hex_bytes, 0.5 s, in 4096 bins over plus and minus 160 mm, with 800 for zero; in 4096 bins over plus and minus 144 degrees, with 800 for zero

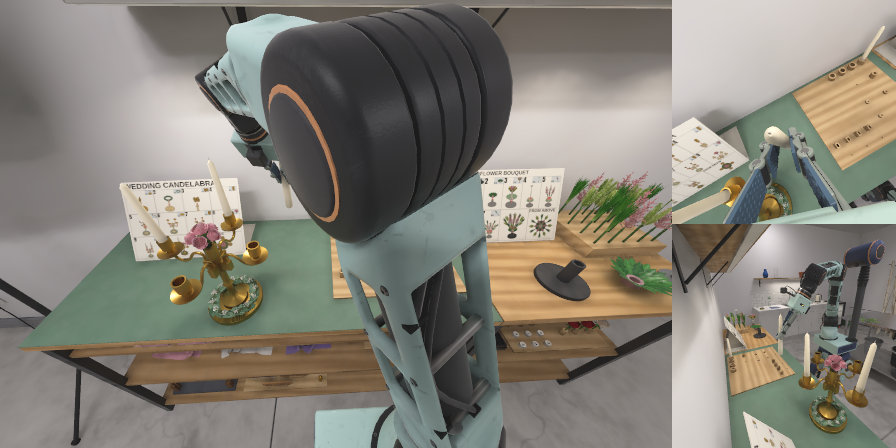R -144 299 560, 10 85 52, 98 1 -20, 18. Base. Camera 676, 0 64 77, 100 0 0

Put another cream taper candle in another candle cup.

4935E636A8288077C6F1B800800800
